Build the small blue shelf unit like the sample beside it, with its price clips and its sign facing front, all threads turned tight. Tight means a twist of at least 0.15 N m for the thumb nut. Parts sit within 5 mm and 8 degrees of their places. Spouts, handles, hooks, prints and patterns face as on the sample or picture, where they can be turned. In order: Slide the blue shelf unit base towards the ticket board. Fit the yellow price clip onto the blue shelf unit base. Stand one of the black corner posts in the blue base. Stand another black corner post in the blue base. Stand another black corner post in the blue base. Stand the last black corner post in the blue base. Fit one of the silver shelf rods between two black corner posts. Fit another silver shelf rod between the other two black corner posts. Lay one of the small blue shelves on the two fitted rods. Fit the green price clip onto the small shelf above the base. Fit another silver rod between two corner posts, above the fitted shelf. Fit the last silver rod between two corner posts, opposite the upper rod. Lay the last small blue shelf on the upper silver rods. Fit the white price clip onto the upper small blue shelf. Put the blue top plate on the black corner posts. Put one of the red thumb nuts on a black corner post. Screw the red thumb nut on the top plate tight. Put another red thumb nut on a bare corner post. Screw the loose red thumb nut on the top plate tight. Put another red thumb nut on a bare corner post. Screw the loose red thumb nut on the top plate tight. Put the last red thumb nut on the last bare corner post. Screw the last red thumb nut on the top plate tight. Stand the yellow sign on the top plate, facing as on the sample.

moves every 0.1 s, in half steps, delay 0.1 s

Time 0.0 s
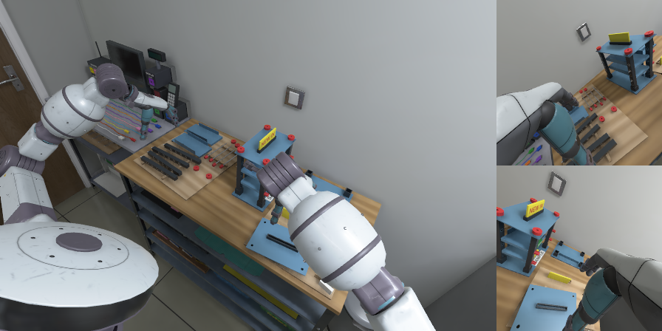C542 R544657380500600500571500570119t521486652i530630654m506630655e585630266 L425650466500600501429501430119t521514652i530370654m506370654e317660416

hold
R500494500e500508508 L500496500
R498482500e503526515 L498484500e499484498
R498468500e503528523 L498468500e497468497
R500456498e498516524 L500454498e497452497
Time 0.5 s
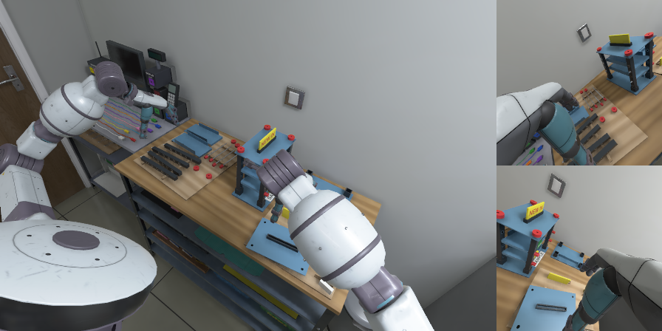C542 R544654380500600500571500570119t521486652i530630654m506630655e586633268 L425648466500600501429501430119t521514652i530370654m506370654e317658416

R500444498500500498500e496504526 L500444498e493438494
R500448500e494500525 L500446500e491438494
R500456500e493496521 L500454500500500498500e491446494
R500456502e494488515 L500456500e494448492
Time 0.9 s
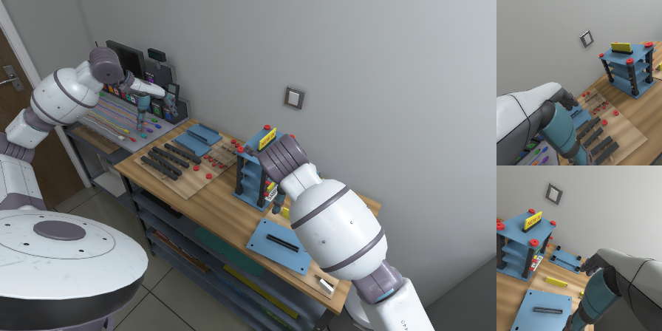C542 R544643380500600500571500570119t521486652i530630654m506630655e585635273 L425637466500600501429501430119t521514652i530370654m506370654e316646415

R500464502e493486513 L500464500e495458495
R500466500e493488511 L500462500e495456495
R500458500e491484512 L500458500e493446494
R500454500e490486516 L500456500e492438492
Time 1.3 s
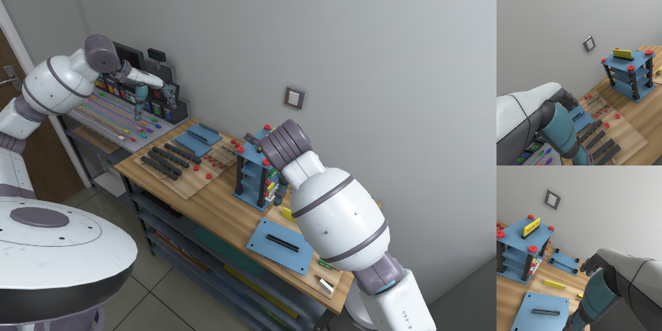C542 R544634380500600500571500570119t521486652i530630654m506630655e583632276 L425628466501600501429502430119t521514652i530370654m506370654e315635414

R500460500e490492518 L500460500e494438492
R501472502e490504518 L501468502500500500500e494450492
R501488502e488514516 Le495472497
R501498502e491518512 L501500502e501492502
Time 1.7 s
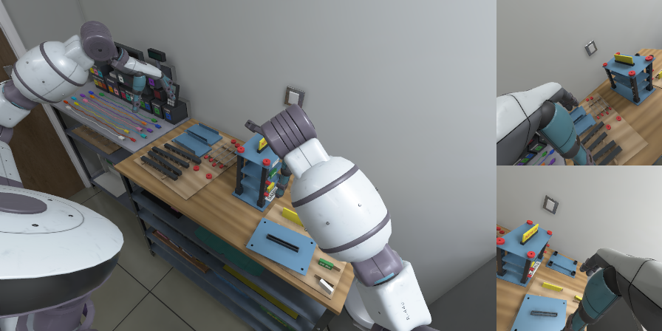C542 R544627380500600500571500570119t521486652i530630654m506630655e581631279 L425620466501600501429501430119t521514652i530370654m506370654e313622412

R500504500 L501506502500500500500e501504502
Le502502500
R500496500500500500500
hold
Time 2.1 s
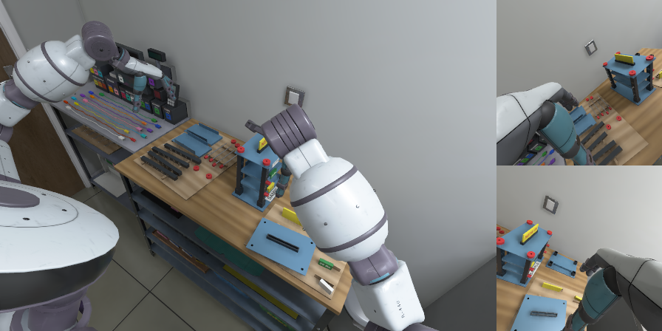C542 R544627380500600500571500570119t521486652i530630654m506630655e580633280 L425621467500600501429501430119t521514652i530370654m506370654e313621412

B501501503
B505505512
B510511526
B516518541
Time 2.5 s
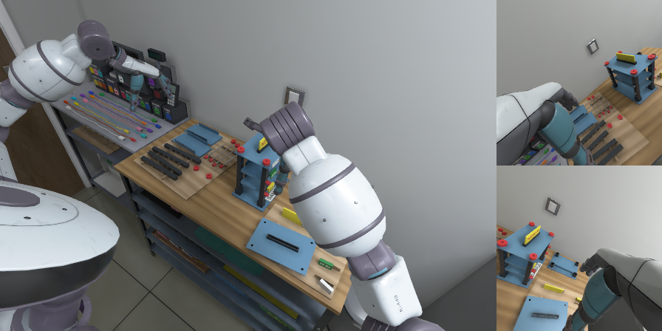C542 R542627384500600501569500572119t521486652i530630654m506630655e580633284 L421620467500600501430501428119t521514652i530370654m506370654e311621411

L496506509 B520523553
R494502509498500500500 B524528563
B526531570
B527532574
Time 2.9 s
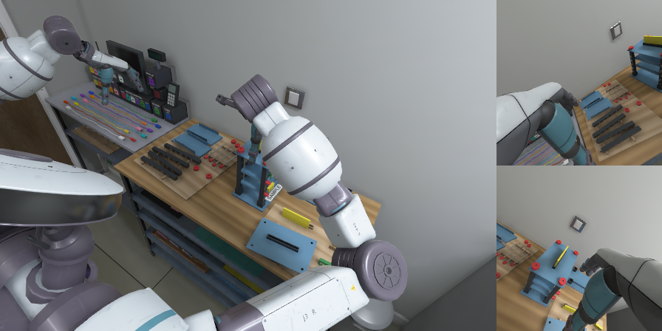C542 R520627418500600500556500583119t521486652i530630654m506630655e575633320 L387621480500600501443501418119t521514652i530370654m506370654e290622407

B527532574
B526531571
B524528565
B520524556
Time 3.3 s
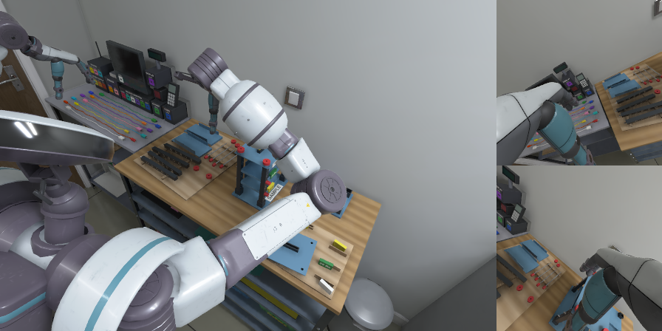C542 R483627455500600499537501593119t521486652i530630654m506630655e559633372 L340621487501600501462501407119t521514652i530370654m506370654e262622394

B516520545
B512514532
B507507517
hold
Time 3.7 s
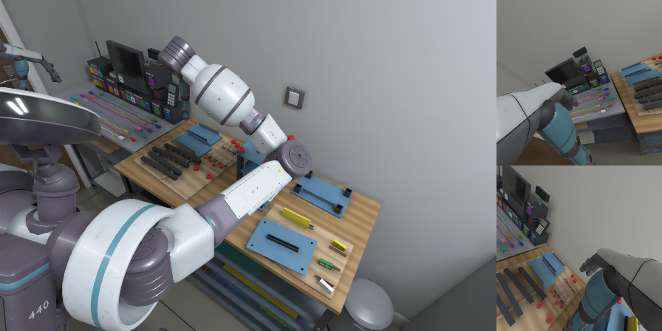C542 R459627472500600499526500597119t521486652i530630654m506630655e542633402 L313621486501600501474501404119t521514652i530370654m506370654e245622383

hold
hold
hold
hold
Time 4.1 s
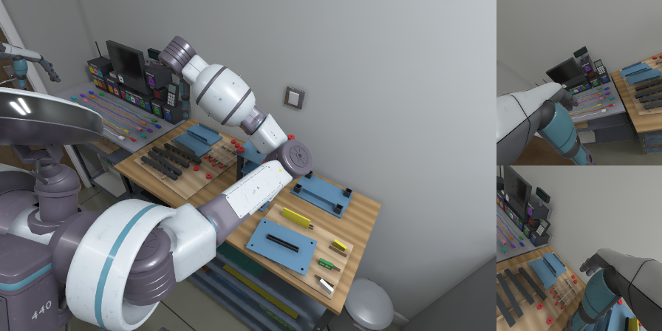C542 R460627471500600500526500597119t521486652i530630654m506630655e541633404 L314620485500600501474501403119t521514652i530370654m506370654e244622382

hold
hold
hold
hold
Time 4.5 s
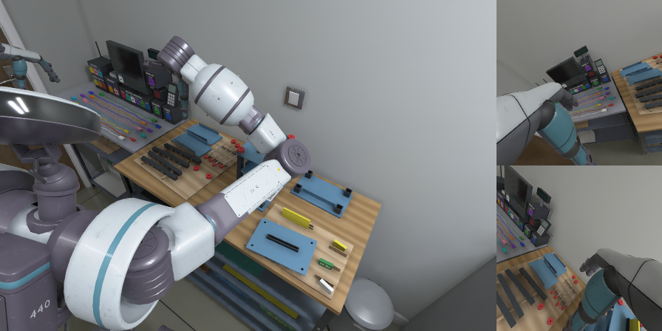C542 R459627472500600500526500597119t521486652i530630654m506630655e541633404 L313621486500600501474501403119t521514652i530370654m506370654e244622382

hold
Rm500499500
Ri497500500m500482500
Ri494500500m500450485
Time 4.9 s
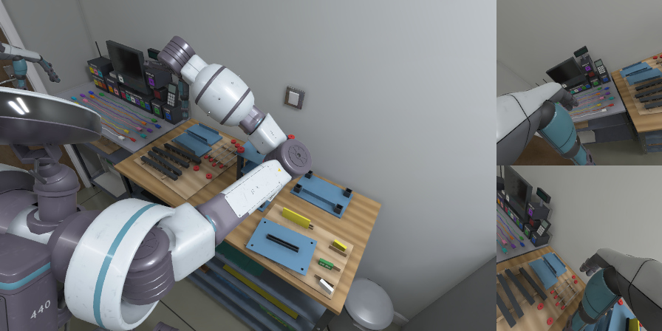C542 R459627472500600500526500597119t521486652i530630654m506630655e541633404 L313620486500600501474501403119t521514652i530370654m506370654e244621382

Ri493500499m502433457
Ri494500499m503445442
Rm503473454
hold
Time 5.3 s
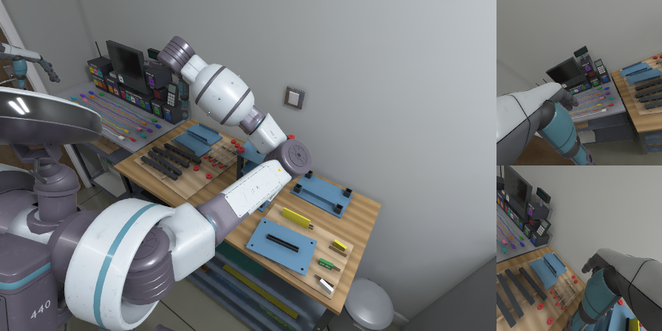C542 R460627472500600500526500597087t521486652i522629653m508558606e541633404 L313620486500600501474501403119t521514652i530370654m506370654e244621382

hold
Rm500500498
hold
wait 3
R529492490500502500500t500503501i500490502e532472471
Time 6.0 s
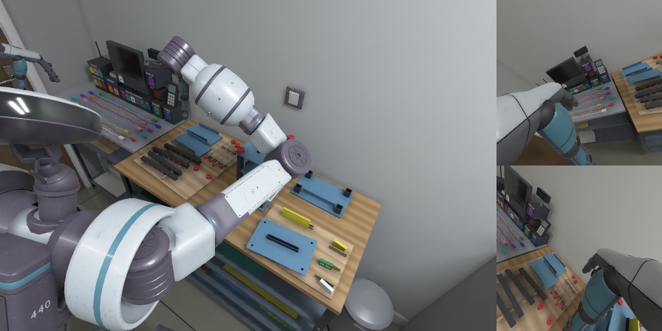C542 R459627472500600500526500597085t521486652i521629653m509555593e541633404 L313620486500600501474501403119t521514652i530370654m506370654e244621382

R562482482500504500500t500507501i500486502e562444439
R589474472500506500500t500510501i500485501e581428410
R598478468500506502500t500511500i500488500e583422392
R603484467500506502500t500510500i500489500e576444391
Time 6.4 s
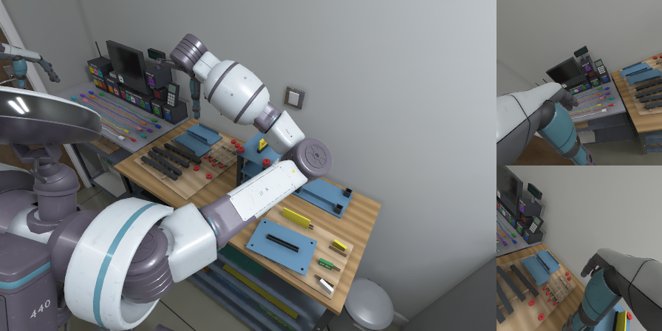C542 R473624468501600500529500596069t522495653i521614654m509555593e551623393 L313620486500600501474501403119t521514652i530370654m506370654e244622382

R602492469500508500500t500510500i500489500e562484404
R602498471500508500500t500511500i500489500e549506415
R604502471500506500500t500512500i500489500e545514414
R604510471500506500500t500512500i501489500e541516413
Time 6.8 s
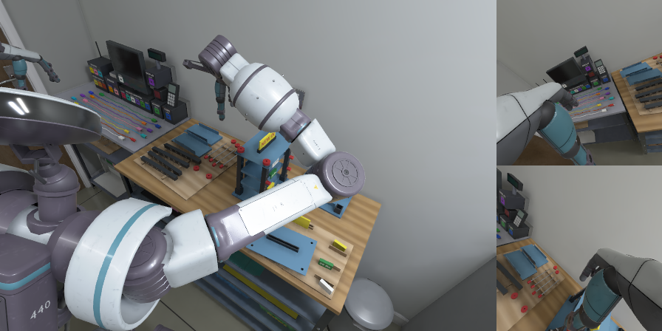C542 R495622461500600500534500594050t522507653i521600654m509555593e565617372 L313620486500600501474501403119t521514652i530370654m506370654e244622382

R604518469500508500500t500511500i501489500e537520412
R602522469500508500500t499511500i500496500e534518409
R600526470500506500500t500510500i500496500
R597534472500506500500t500504500i500501500
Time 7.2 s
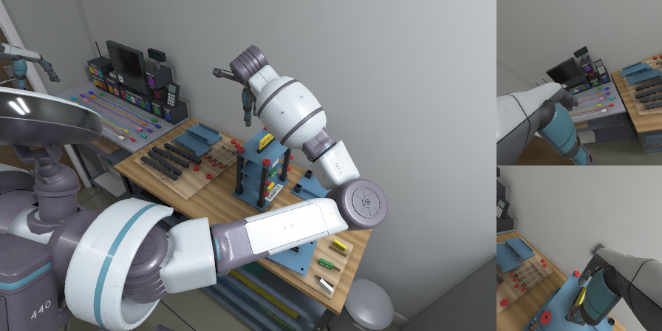C542 R517626455500600500538500592031t521521653i522590654m509555593e574621353 L313620486500600501474501403119t521514652i530370654m506370654e244622382

R595536471500508500500t501505499i501491499m500500499
R595542471500508500500t500499500i500499500m500499500
R595544471500506500500t500502500i500499500m500500501
R593546473500506498500t500505500i500497500m499500500
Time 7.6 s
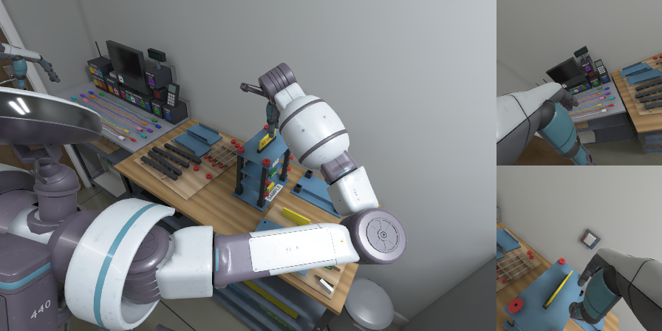C542 R538634449499600500543500590024t522525653i523586654m509554593e578625334 L313620486500600501474501403119t521514652i530370654m506370654e244622382

R591548472500506498500t501518497i502484497m500500497
R589552474500506500500t500501500i500501500m500500499
R589554474500506500500t499497501m500500501
R587558473500506500500
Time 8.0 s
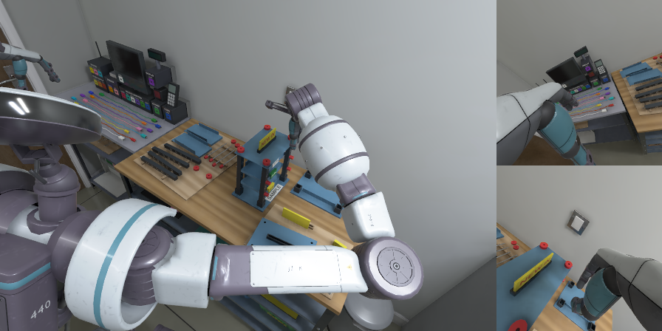C542 R557645443499600500547501588013t522534652i523580653m509554591e579627317 L313620486500600501474501403119t521514652i530370654m506370654e244622382

R584560475500506500500t500497501i499504501
R582562474502506500500
R580566476502506499500
R579570478500506498500
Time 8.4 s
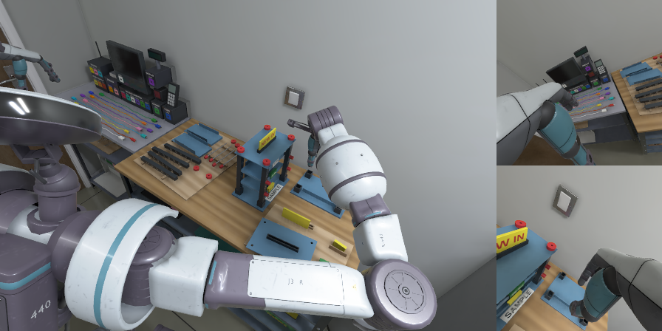C542 R576658437499600500550500586022t521528653i522588655m508554593e579627304 L313620486500600501474501403119t521514652i530370654m506370654e244622382

R575574479500506500500
R571578478
R569582479500504498500
R566582481500506498500
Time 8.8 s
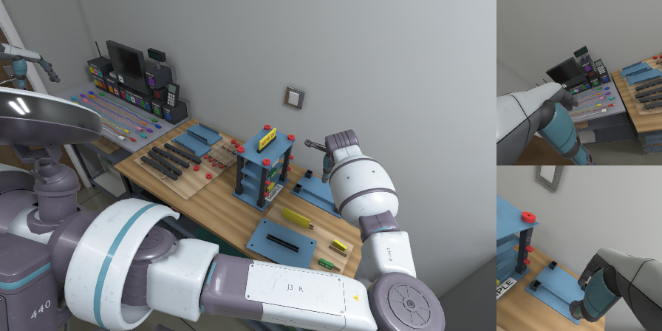C542 R592675433499600500553501585022t521528653i522588655m508554593e578626295 L313620486500600501474501403119t521514652i530370654m506370654e244622382

R564582480
R562584482502504500500
R558584483502504500500
R544578486500504498500
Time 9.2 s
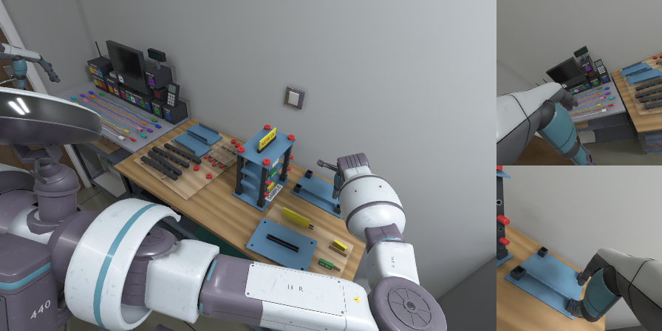C542 R605693429499600500556501583022t521528653i522588655m508554593e577626293 L313620486500600501474501403119t521514652i530370654m506370654e244621382

R529564492
R513536497
R502512499
hold
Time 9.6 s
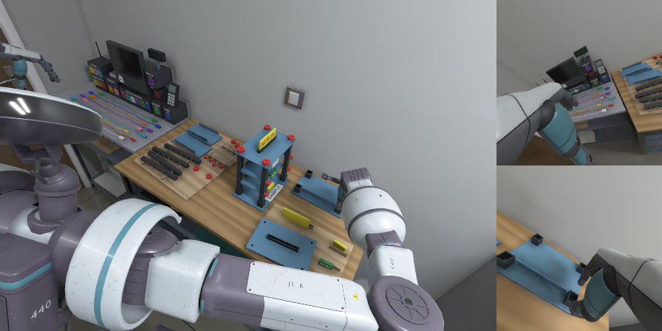C542 R611704427500600500557500582022t521528653i522588655m508554593e577628293 L313620486500600501474501403119t521514652i530370654m506370654e244621382

hold
hold
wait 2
R502522500
R502544500
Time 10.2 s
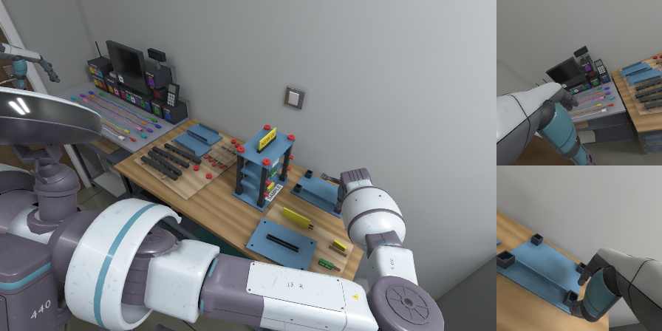C542 R611704427500600500557500582022t521528653i522588655m508554593e577628293 L313620486500600501474501403119t521514652i530370654m506370654e244621382

R500550500500502502500
R500538500
R500522500500500500500
hold
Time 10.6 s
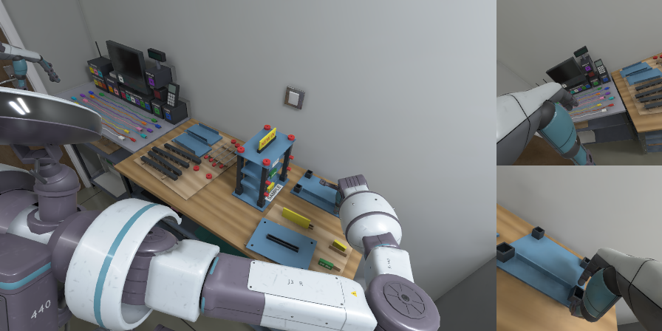C542 R611713427499600500558501582022t521528653i522588655m508554593e578630295 L313620486500600501474501403119t521514652i530370654m506370654e244621382

hold
hold
Rt500503500i500498500
Rt500507500i501494500
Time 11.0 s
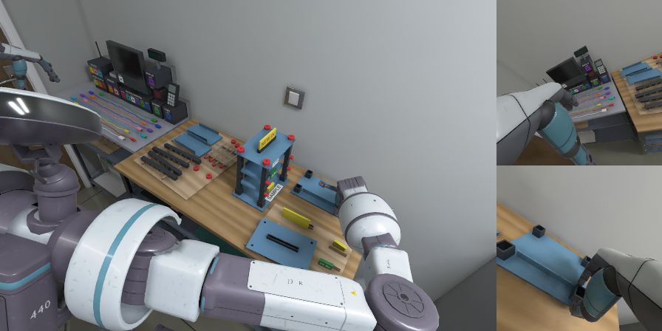C542 R611714427499600500558500582022t521528653i522588655m508554593e578630295 L313620486500600501474501403119t521514652i530370654m506370654e244621382

hold
Rt500506500i501494500
Rt500505500i500494500
Rt500499500i500495500
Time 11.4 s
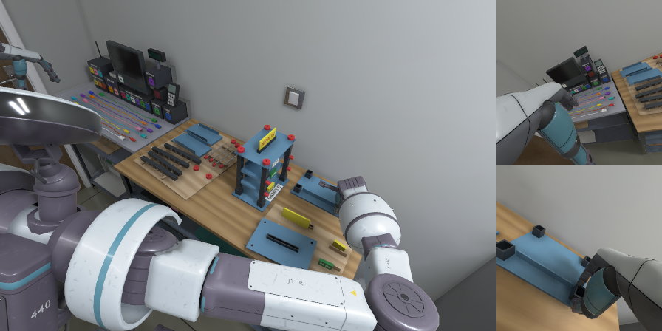C542 R611714427499600500558500582013t522535654i523582655m508554593e578630295 L313620486500600501474501403119t521514652i530370654m506370654e244621382

Rt500501499i500498499
Rt501510497i502491497m500500498
Rt502520495i503483495m500499496
Rt502525493i503478493
Rm500500496
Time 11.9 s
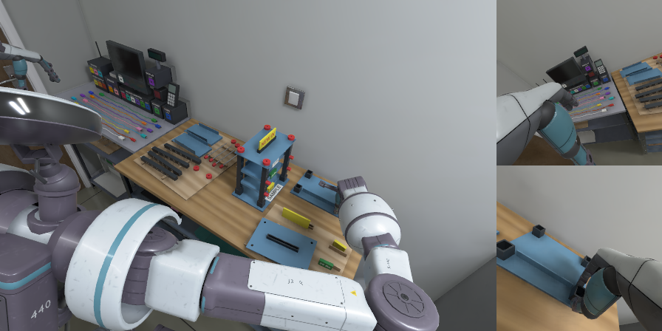C542 R611714427499600500558500582010t522536653i524579654m508554591e578630295 L313620486500600501474501403119t521514652i530370654m506370654e244621382

Ri503478493m500500496
R499498496m500500496
R490498481m500500496
R482500463
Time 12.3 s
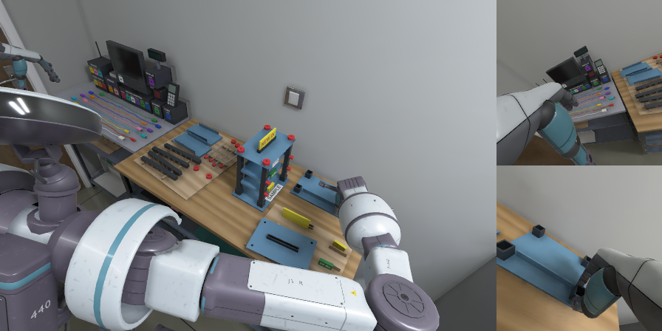C542 R611714427500600500558500582009t521538653i523580655m508554586e578630295 L313620486500600501474501403119t521514652i530370654m506370654e244621382

R475500449500498500500t502521493i504476492m500500496
R472500444
R473500442t500520493m500500496e489476452
R476500445498498501500
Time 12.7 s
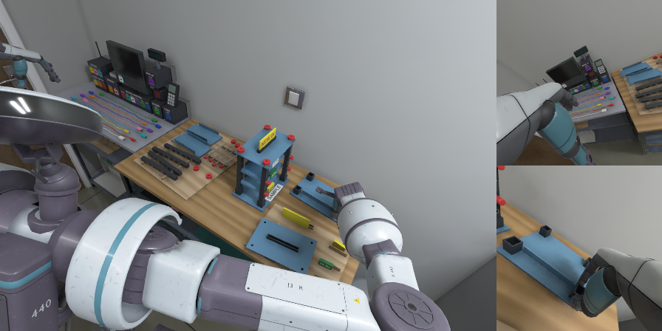C542 R606713419500600501557499582008t524539653i523581655m509554582e576624287 L313621486500600501474501403119t521514652i530370654m506370654e244621382

R478500447t497519494m500501498
R478500454
R485500470
R494500484
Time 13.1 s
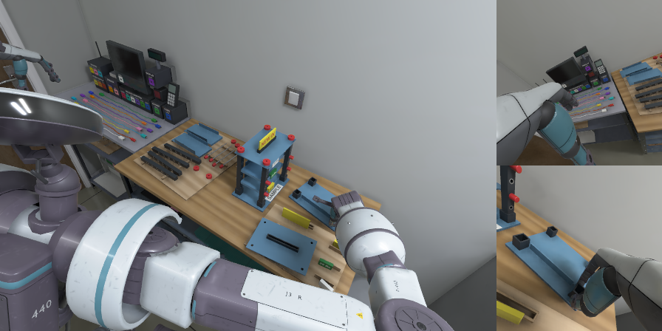C542 R602713409500600500557500582008t526540653i523582655m509555579e573620279 L313620486500600501474501403119t521514652i530370654m506370654e244621381

hold
hold
Rt495519493m500501499
hold
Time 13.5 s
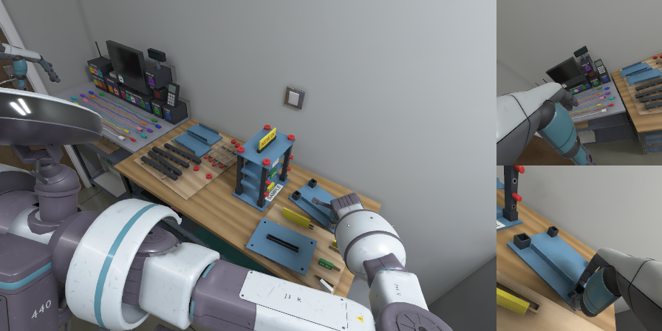C542 R601713407500600500557500582008t526540653i523582655m509555579e573619278 L313620486500600501474501403119t521514652i530370654m506370654e244621381

hold
Rt497510497i502486496
Rt500501500i500501500m500499501
Rt500499500
Ri500501500
Rt500499500
Rt500499500i500501500
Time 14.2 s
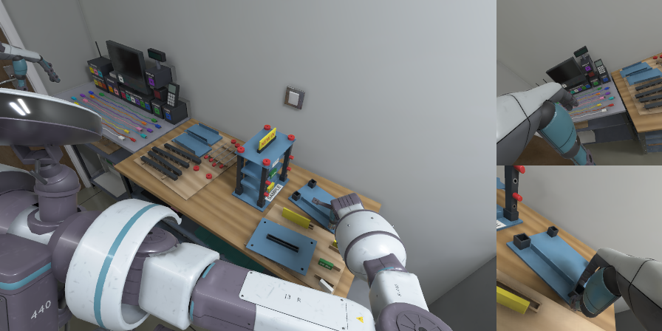C542 R601713407500600500556501583012t526537653i523584655m509555579e573619277 L313620486500600501474501403119t521514652i530370654m506370654e244621381

Rt500495500i500504500
Rt497490500i499507499m500499506
Rt497492500i500504499m500498509
Rt497495500i500501500m500498509
Rt498499500i500498500m500501508
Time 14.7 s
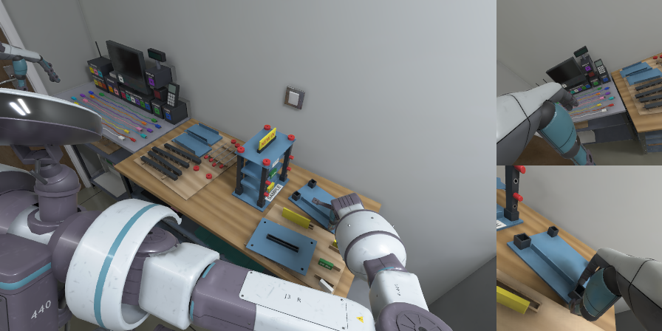C542 R601713407499600500556501583022t524529653i522590655m509553584e573619278 L313620486500600501474501403119t521514652i530370654m506370654e244621381

hold
Rt499500500m500501502
Rm500501502
hold
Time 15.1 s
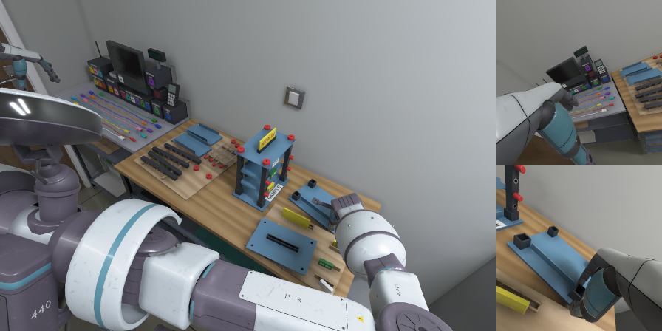C542 R601713407499600500556501583023t522528653i522588655m509554592e573619278 L313620486500600501474501403119t521514652i530370654m506370654e244621381

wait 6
R500478500t500496500i500503500 L524506485499504498500e506548526
R500456500t499493500i499507500e495496486 L544510469497506495500e513572538
R500452498500504500500t500490500i499510500 L559516469498508493500e509538523
R499462494500512500500i499507500 L568520473496512493500e502508509
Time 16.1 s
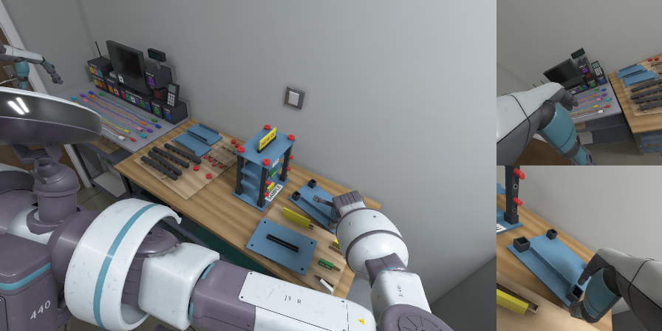C542 R601709407500600500556500583027t521525653i522591655m509555593e572618276 L318621483502600500472501404119t521514652i530370654m506370654e245629386

R500466490500518500500 L575518477496514493500e511526529
R501478486500526500500t500498500 L588522484496518491500e529560560
R499490485498532500500 L600530493495520488500
R499494487498536500500 L605532500495522488500
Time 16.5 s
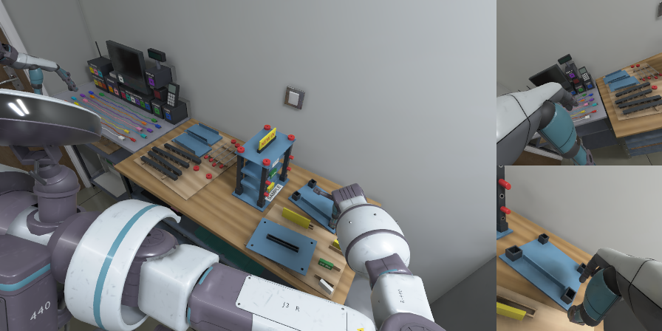C542 R601702405499600500567500575038t522518653i521598655m509555593e571618274 L334626478508600498462501407119t521514652i530370654m506370654e248635393

R499498485500538500500 L606532505495524488500
R500496482500538500500 L606530505495524488500
R501496480500536500500 L605530507496524489500
R500496482498536500500 L604532511496524489500
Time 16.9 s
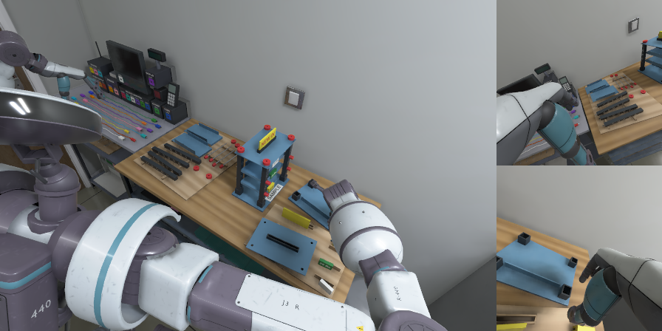C542 R601701401499600500585500553038t521518653i521598655m509555593e571618274 L357632478515599492447501415119t521514652i530370654m506370654e260650410

R500498484498538500500 L604532513496524489500
R499498485498538500500 L604534513498524491500
R500498484498536500500 L604532511500526492500
R500496482498536500500 L606532511499526494500
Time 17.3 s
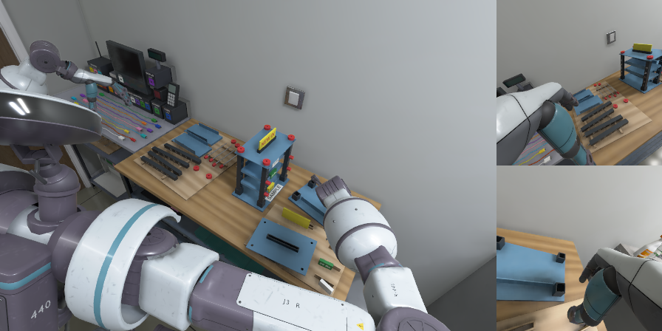C542 R601700398500600500596500528038t521518653i521598655m509555593e572619276 L379639480519597486433503426119t521514652i530370654m506370654e275660424

R500496482498536500500 L606530511501526494500
R500496484498538500500 L606530511503526497500
R500496484498538500500 L604532511503528497500
R500496484500536500500 L605532509505528497500
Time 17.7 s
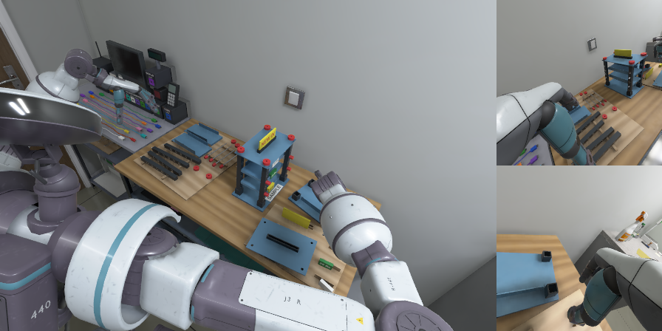C542 R601699394500600500600500501038t521518653i521598655m509555593e574620280 L402646483519597483420506441119t521514652i530370654m506370654e293668436

R500496484500536502500 L607532509504528499500
R500496482498536501500 L607530509506528499500
R500498482498538500500 L607530509508528500500
R500500484498538500500 L607532509510530502500
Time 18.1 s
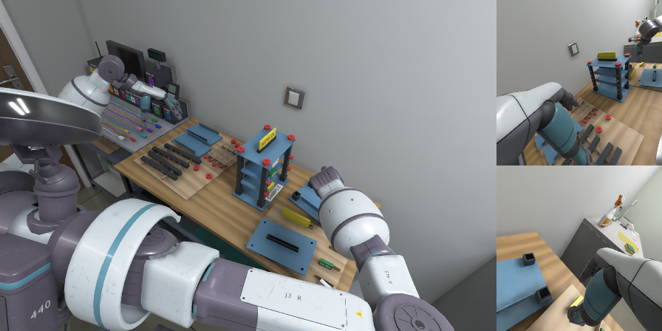C542 R601698390500600500596500474038t521518653i521598655m509555593e575622283 L425653485516597482409507460119t521514652i530370654m506370654e313672445

R500498484498536500500 L607530509512530503500
R500502484498536501500 L606530511512530503500
R500506484500536502500 L606528511512530503500
R501516486500532500500 L606528513512528503500
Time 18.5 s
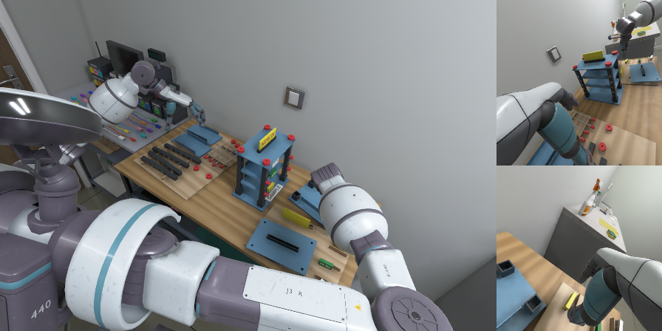C542 R601698386500600500585500448038t521518653i521598655m509555593e576624287 L448660488510598485402507482119t521514652i530370654m506370654e334672452

R501524488498524500500 L605528515512528503500
R501518494498512500500 L604528519512526503500
R500508498 L604526523511526505500
L603524527511524505500
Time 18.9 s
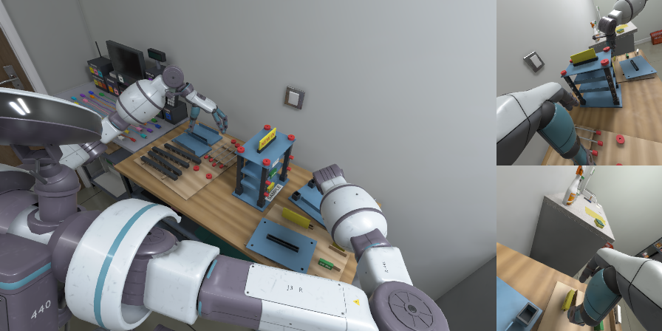C542 R601701384500600500575500434038t521518653i521598655m509555593e577626290 L470666491505600491400505503119t521514652i530370654m506370654e356669456

L599522532512520503500
L587516533510516502500
L566510532508512502500
L538506521
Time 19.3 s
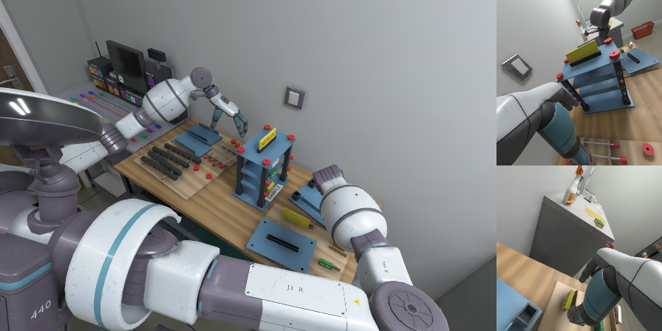C542 R601702384500600499575500434038t521518653i521598655m509555593e577626290 L491671498500600497402501520119t521514652i530370654m506370654e378661457

L510502511504500499500
hold
L496498501
hold
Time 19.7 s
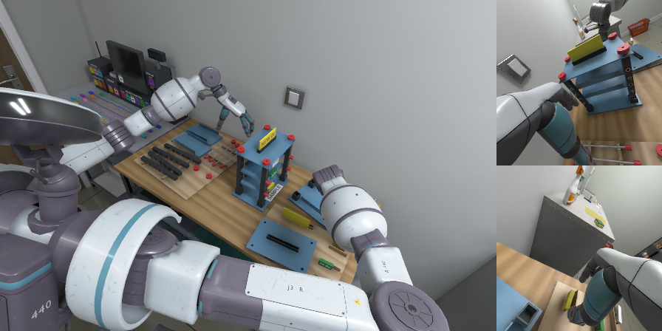C542 R601701384500600499575500434038t521518653i521598655m509555593e577626290 L496671501500600500402500522119t521514652i530370654m506370654e384658456

hold
hold
hold
hold
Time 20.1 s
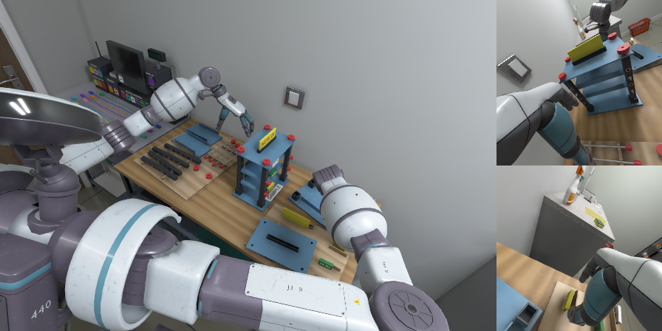C542 R601702384500600500575500434038t521518653i521598655m509555593e577626290 L496671501500600500402500522119t521514652i530370654m506370654e384658456

R500516502500502500500
R500534502500504500500
R500538502
R502530500
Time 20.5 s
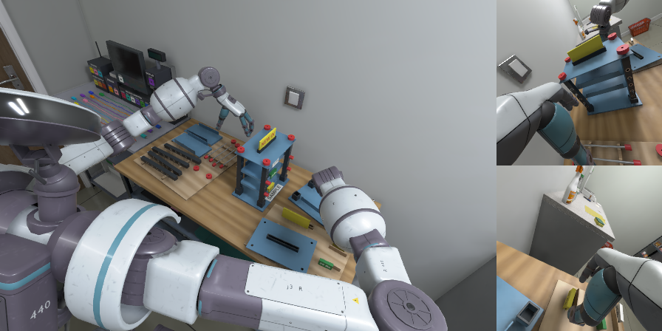C542 R601705384500600499574500433038t521518653i521598655m509555593e577627291 L496671501500600500402500522119t521514652i530370654m506370654e383658456

R500526500
R500524498
R500514500
hold
